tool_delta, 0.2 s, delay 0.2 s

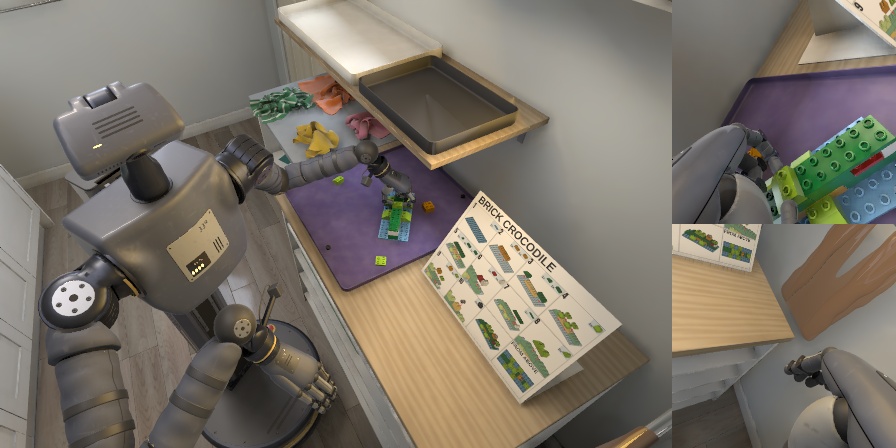R -119 804 296, 0 100 0, 92 0 -40, 96, tips 15 -12 123, 21 106 124, 4 106 125, -13 107 122, -28 104 102. L 139 922 906, 1 100 0, -97 1 24, 16, tips 18 -25 106, 18 -67 108, 6 -45 63, -10 -42 56, -22 -42 51. Base. Camera 976, -5 74 67, 100 7 0

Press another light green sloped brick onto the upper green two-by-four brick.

R502502500500500500500 L500501513500501500485t501478491i503523487m500501501r500500500l501500500 B500500500
